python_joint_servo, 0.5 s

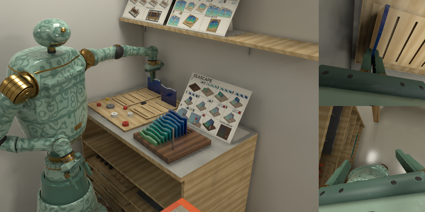R joints -31 8 -26 124 -4 -73 51, 249 -142 774, 49 -1 -87, -1 -100 0, 110. L joints 39 87 -46 36 128 -96 -53, 242 796 986, 1 0 -100, -50 -87 0, 6. Torso joints 380. Base. Camera 1010 -1096 1707, -32 85 -41, 93 36 1
right.servo_j([-0.539, 0.133, -0.457, 2.160, -0.063, -1.277, 0.883])
right.gripper.move(0.110)
left.servo_j([0.672, 1.513, -0.806, 0.628, 2.236, -1.676, -0.932])
left.gripper.move(0.006)
torso.move(0.380)
base.move(0.000, 0.000, 0.000)

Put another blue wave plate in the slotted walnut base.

left.servo_j([0.605, 1.732, -0.886, 0.973, 2.382, -1.614, -0.788])
left.gripper.move(0.000)
